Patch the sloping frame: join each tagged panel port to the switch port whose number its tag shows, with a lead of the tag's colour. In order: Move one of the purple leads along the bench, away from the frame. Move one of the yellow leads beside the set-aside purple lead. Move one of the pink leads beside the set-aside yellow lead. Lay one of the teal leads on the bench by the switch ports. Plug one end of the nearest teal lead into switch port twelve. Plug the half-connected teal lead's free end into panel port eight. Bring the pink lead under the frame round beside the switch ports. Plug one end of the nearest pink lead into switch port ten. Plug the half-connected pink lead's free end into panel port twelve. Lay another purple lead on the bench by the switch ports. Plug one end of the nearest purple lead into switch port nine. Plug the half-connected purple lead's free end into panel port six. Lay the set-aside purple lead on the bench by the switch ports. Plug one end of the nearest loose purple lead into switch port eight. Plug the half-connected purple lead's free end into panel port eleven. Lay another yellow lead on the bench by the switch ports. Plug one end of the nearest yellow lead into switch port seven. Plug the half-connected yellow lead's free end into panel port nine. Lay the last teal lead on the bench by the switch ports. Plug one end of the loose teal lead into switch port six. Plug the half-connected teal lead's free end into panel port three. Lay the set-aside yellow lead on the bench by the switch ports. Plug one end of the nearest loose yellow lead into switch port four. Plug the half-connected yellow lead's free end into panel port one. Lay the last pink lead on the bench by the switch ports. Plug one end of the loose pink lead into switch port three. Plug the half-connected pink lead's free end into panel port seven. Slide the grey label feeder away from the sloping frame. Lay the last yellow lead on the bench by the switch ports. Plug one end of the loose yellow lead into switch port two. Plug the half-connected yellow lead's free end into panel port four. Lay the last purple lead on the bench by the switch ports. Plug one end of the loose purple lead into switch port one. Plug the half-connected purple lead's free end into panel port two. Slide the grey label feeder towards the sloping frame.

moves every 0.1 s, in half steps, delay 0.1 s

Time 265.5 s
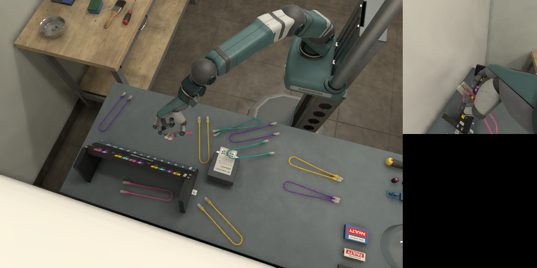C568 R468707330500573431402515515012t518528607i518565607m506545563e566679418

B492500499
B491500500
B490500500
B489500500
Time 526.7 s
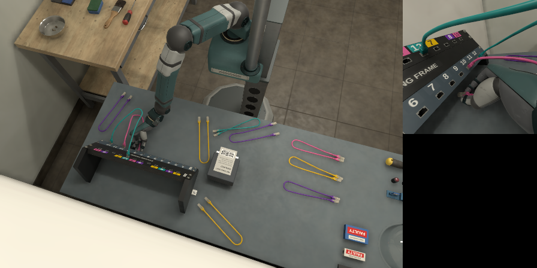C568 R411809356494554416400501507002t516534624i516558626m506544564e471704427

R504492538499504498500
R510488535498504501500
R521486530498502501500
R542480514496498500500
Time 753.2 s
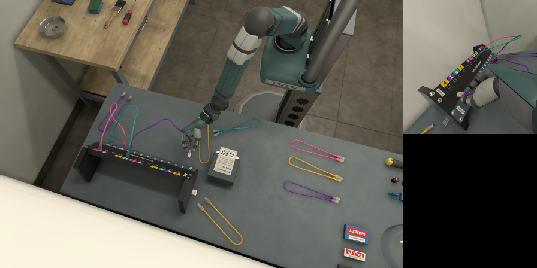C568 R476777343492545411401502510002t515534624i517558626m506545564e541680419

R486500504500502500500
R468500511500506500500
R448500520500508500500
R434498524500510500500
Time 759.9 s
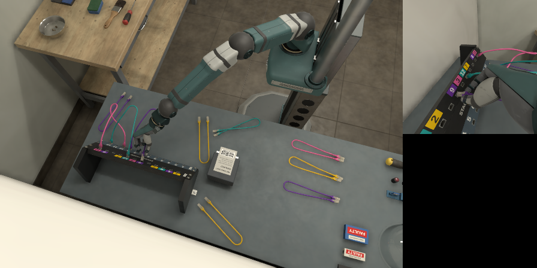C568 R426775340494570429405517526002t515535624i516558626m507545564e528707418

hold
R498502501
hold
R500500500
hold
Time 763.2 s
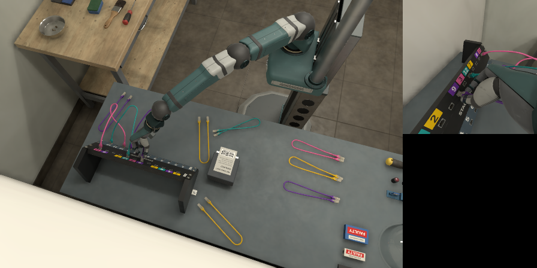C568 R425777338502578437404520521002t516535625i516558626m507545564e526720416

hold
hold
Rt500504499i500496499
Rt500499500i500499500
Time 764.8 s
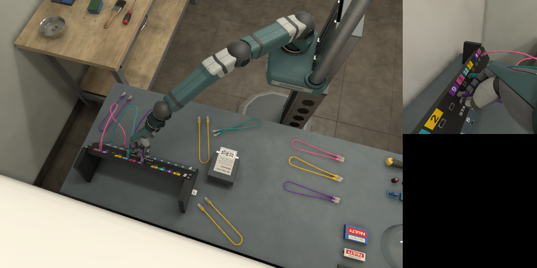C568 R425777338499576435404517521009t515530625i515564625m507542572e526717417

R507502510487502515500m499501502
R505502511487504515500m499501502
R505502511488504512500m500501502
R503502507491502509500
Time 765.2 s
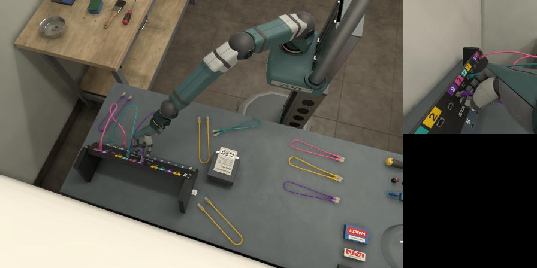C568 R426777339491570429403510521009t515530625i515564625m506543574e528707418

R504502505494502507500
R503502501497500504500
hold
R500500500
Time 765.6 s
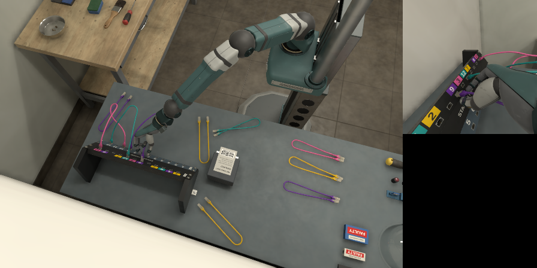C568 R426777340487566426403506522009t515530625i515564625m506544575e528705419

Rt500506500i501495500m500500499
hold
hold
Rt499505500i500495500
Rt499505500i499500500
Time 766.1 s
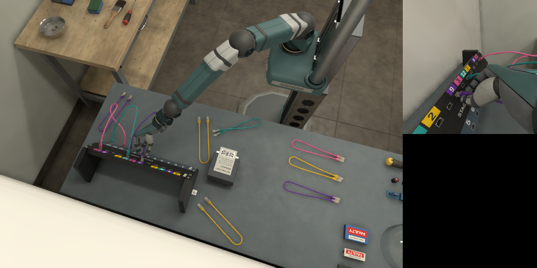C568 R426777340487566426403506522002t516535625i516560626m506544574e528705419

Rt500505500
Rt501504499i501495499
Rt501508497i502490497m500500498
Rm500500497
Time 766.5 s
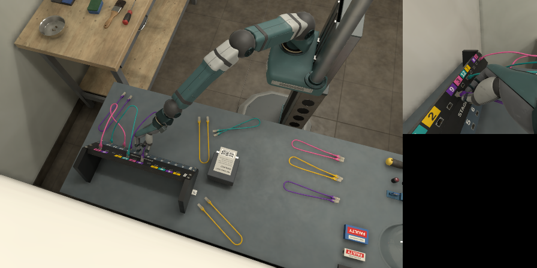C568 R427776340487566426403506522000t515538625i516560626m506544574e528705419

Rm500500497
R501500497i501492498m500500497
R502496495m500500497
R503494492
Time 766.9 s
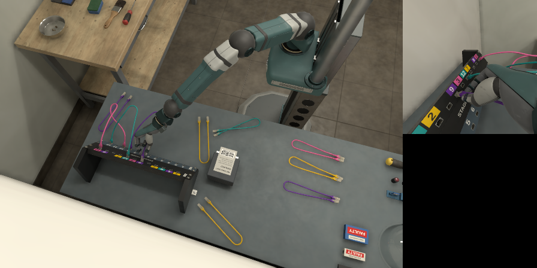C568 R426777340487566426403506522000t515538624i516558626m506544571e528705419

R502494490m500500497
R502496490
R502500490
R500502491500500500500
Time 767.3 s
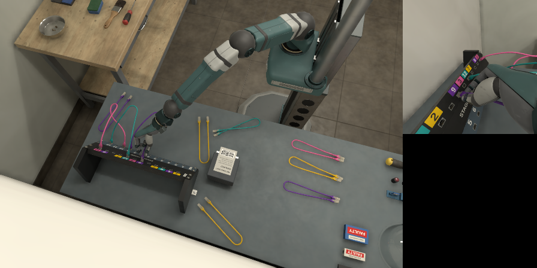C568 R427776339488566426403506522000t515538625i516558626m506544568e529705419

R499502489
R501502488
R501502488
R501502488500500500500
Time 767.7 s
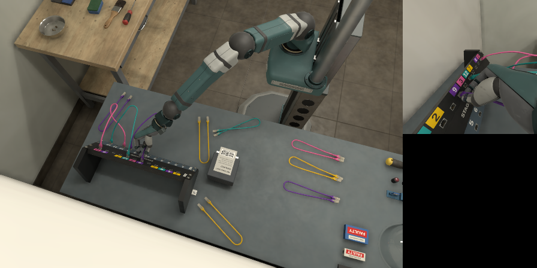C568 R426776338488566426403506522000t515538625i516558626m506544568e528707418

hold
hold
R503504492
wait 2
R503502496
R503498501
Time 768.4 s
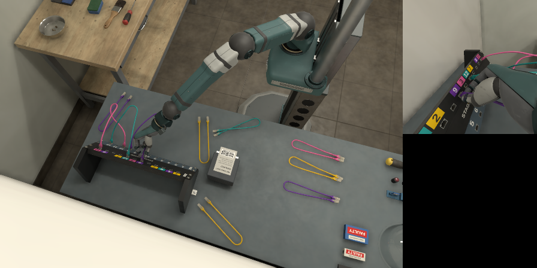C568 R426776338488566426403506522000t515538625i516558626m506544568e528707418

R503496501
hold
hold
Rt500509497i501491497m500500499
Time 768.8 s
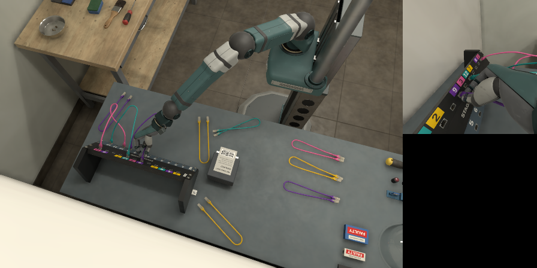C568 R426776338488566426403506522000t515538625i516557626m506544568e528706418

Rt501509497
Rt500506498i501494498m500499500
Rt500497499i500502499m500500502
Rt500490500i499508500m500499506
Rt500489500i499509500m500500506
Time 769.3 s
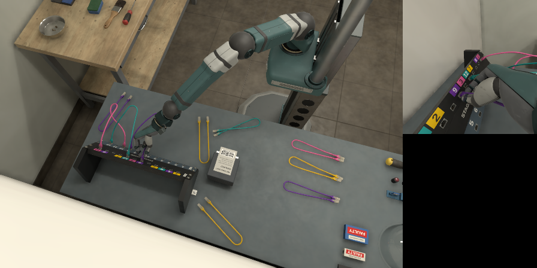C568 R426776338488566426403506522000t515537624i516558625m506544568e528706418

Rt500490500i499509500m500500506
Rt500496500i500504500
Rm500500504
hold
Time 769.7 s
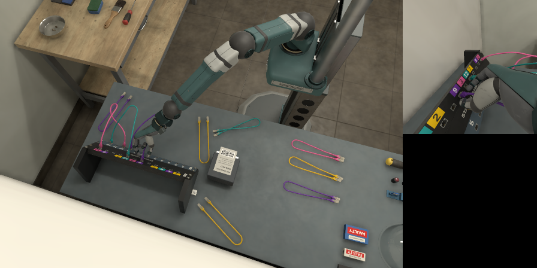C568 R426776338488566426403506522014t515527624i515567625m506544574e529706418

R503490501
R505478502m499500501
R510462502
R513454505m499500499
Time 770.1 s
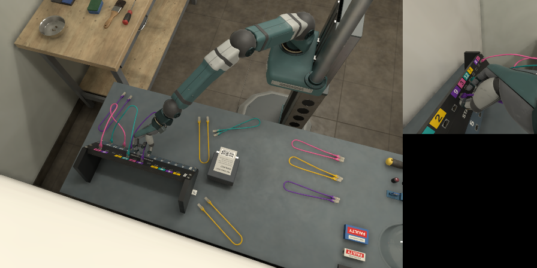C568 R427773338488566426403506522014t515527624i515567625m506544576e529704418

R513452505m500500498
R513462505
R510478502
R504492500500500500500
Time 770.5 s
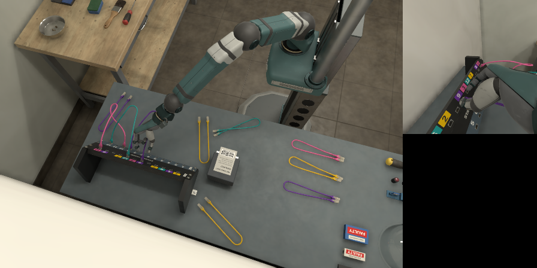C568 R430764339488566426403506521014t515527624i515567625m506544575e532697420

hold
hold
hold
hold
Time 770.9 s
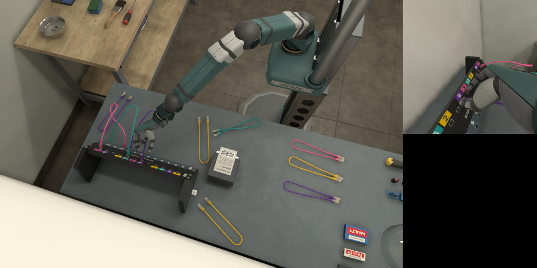C568 R430764339488566426402506521014t515527624i515567625m506544575e532696420

hold
Rt500495501i499507501
Rt500483502i499520502
Rt500470501i499528501
Rt500467498i500528498
Rt500475497i501521496
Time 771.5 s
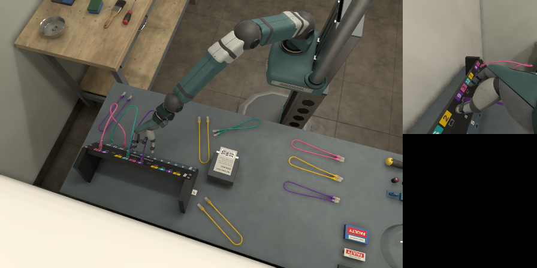C568 R430764339488566426402506521045t515506627i514590628m506544574e532696420

hold
hold
hold
hold
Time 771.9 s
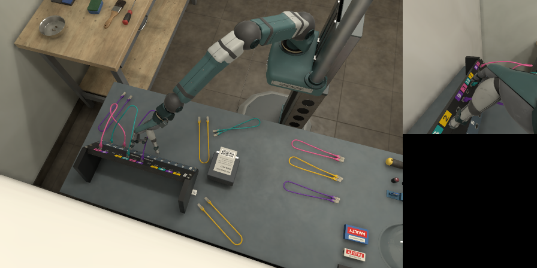C568 R430764339488566426402506521071t515488623i515604624m506544574e532696420

R502484508
R504468514t500511502i500493501
R519458517503498501500t500516500i500487501
R537462513507494501500t500516498
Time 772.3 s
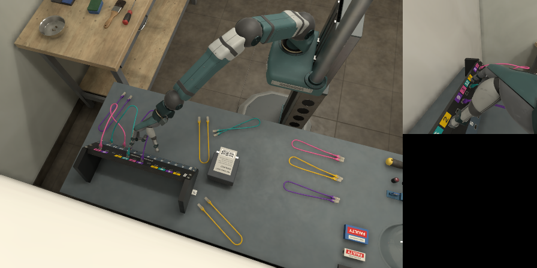C568 R431760341488566426403506522064t515492624i515599626m506544574e533693421

R564484501514486502500t500512494
R589510487520478504500t501511487i500493490
R611528477525470506500t501511485i500489484
R622530473528466507500t501512488i500489483
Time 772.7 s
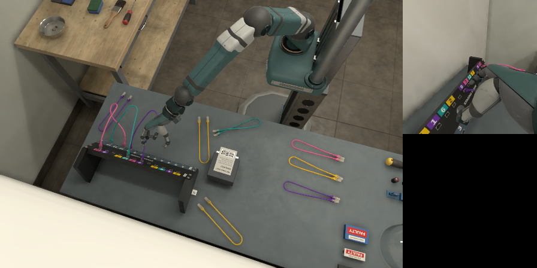C568 R443758342493572431401503513042t515509618i515589624m506544574e540683423

R628532471528464507500t500505493i501491489
R628532471526462508500t500502498i501497496
R630534470526462508500t500503499i500497499
R630532470526460508500t500502500i500499500
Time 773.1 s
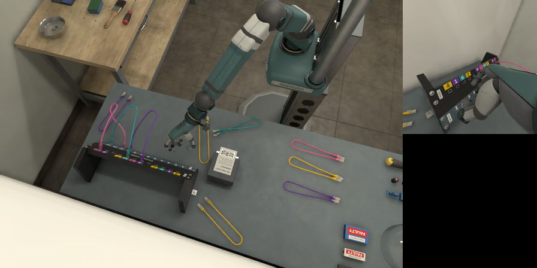C568 R472766337505585448401496484026t516518607i516575608m506544574e549675422

R630530467526458508500t500504499i500497499m500500498
R631532469524458509500t500499500i500499500m501500500
R631532469522456509500t500501499i500497499m500500499
R633534468522454509500t500498500i500499500m500500501
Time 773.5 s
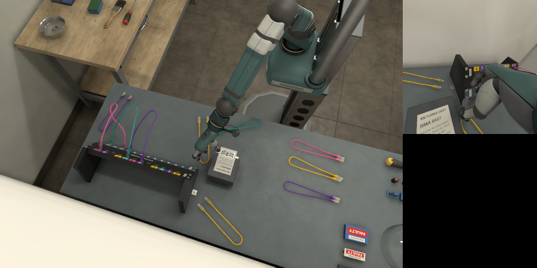C568 R498773332512593466411494455023t516521606i517573607m506544574e558671419

R633532468522454509500t500502500i500497500m500500499
R633534468520452510500t500499500i500500501m500500501
R632534471521450512500t500502500i500498500m500500499
R632532471519450511500t501500500i500501500m500500501
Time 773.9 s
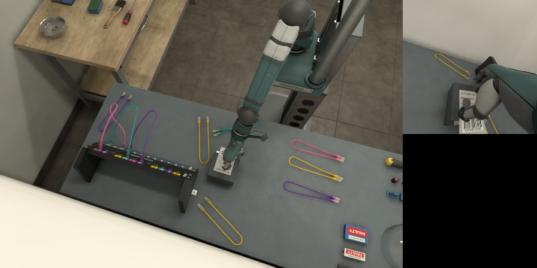C568 R525780327512598485432497427022t516521606i517571607m506544574e567669415

R628532471517452512500i500501500
R620530472516454510500
R603526478513462509500
R585520482510468506500
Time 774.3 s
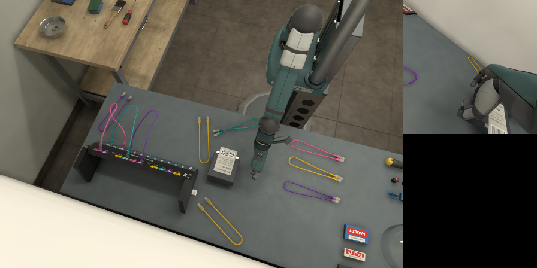C568 R547786323506600499457502410022t517521606i517572607m506544574e575671410

R563514488507476506500
R544508490504484503500
R524504495501492502500
hold
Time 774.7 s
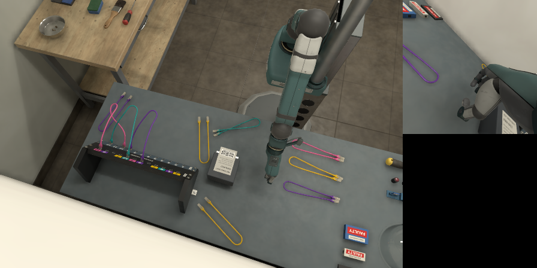C568 R560789321501600505474505403022t517521606i517572607m506544574e580672406

hold
hold
B497500500
B489500500
B476500499
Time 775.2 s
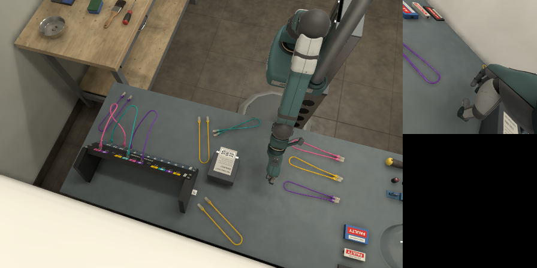C568 R561789321501600505475505403022t517521606i517572607m506544574e580672406

B463500499
R504500498 B451500499
B443500499
B437500499
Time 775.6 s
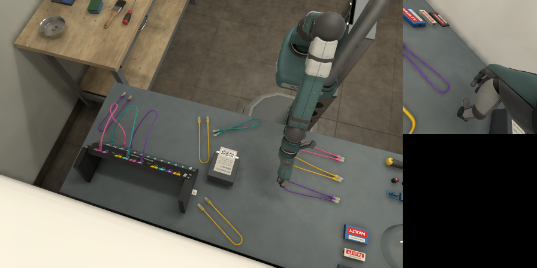C568 R574789316501600505475505403022t517521606i517572607m506544574e594672402

B434500499
B433500499
B436500498
B440500499
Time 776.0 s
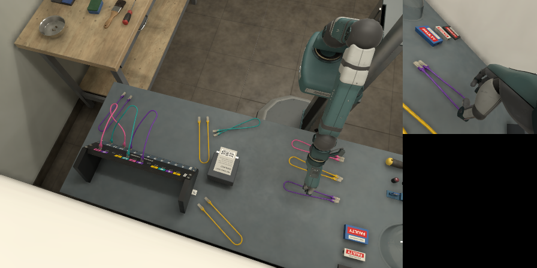C568 R600789308501600505475505403022t517521606i517572607m506544574e619672394

B448500499
B457500499
B469500499
B482500500
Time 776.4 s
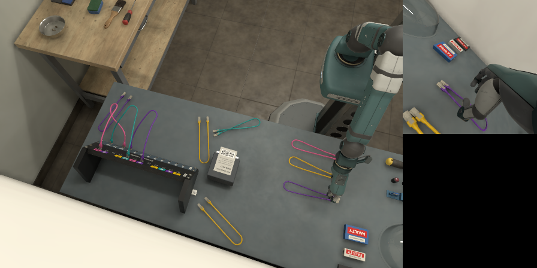C568 R619789302501600505474505403022t517521606i517572607m506544574e640672387

hold
hold
hold
hold
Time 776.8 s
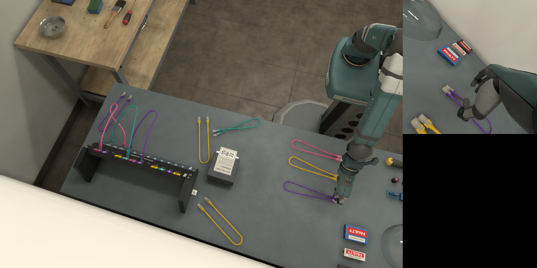C568 R625789300501600505474505404022t517521606i517572607m506544574e644672386

hold
hold
hold
R502516499
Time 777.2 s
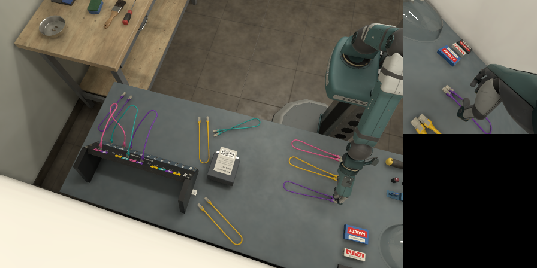C568 R625789300501600505474505404022t517521606i517572607m506544574e644672386

R502536499
R502558499
R502568499
R504562500
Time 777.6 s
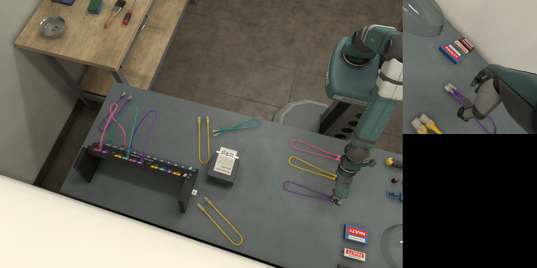C568 R625796300501600505474505403022t517521606i517572607m506544574e644676382

R503544501
R503524501
R500508500
hold
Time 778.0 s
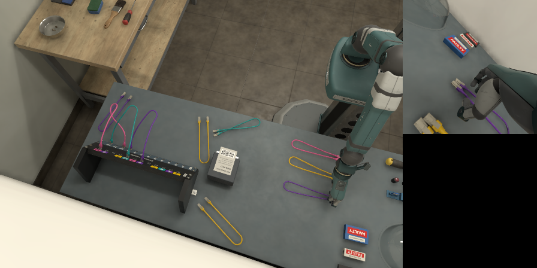C568 R626806300501600505474505403022t517521606i517572607m506544574e643682377

hold
hold
R508506489496502497500t499499500i500501500
R514512478493506494500
R513522476493506494500
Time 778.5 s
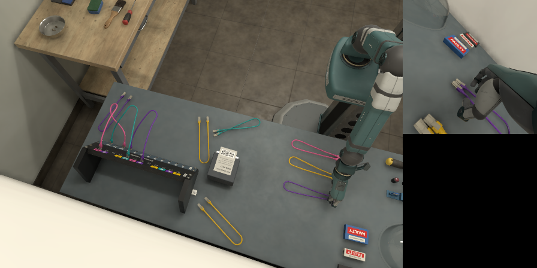C568 R626806299502600504474504404022t517521606i517572607m506544574e643682377

R511526481496506495500
R506528490
R503524496t501505500i501495500
R500514500
